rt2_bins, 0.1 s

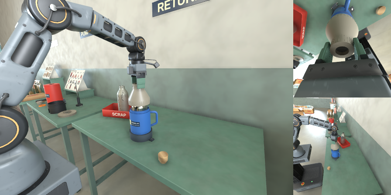R 547 -69 287, -1 0 -100, -50 -87 1, 57. Camera 21 -468 399, 80 54 -26, 55 -84 -4

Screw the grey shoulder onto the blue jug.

0 128 128 124 128 128 128 128
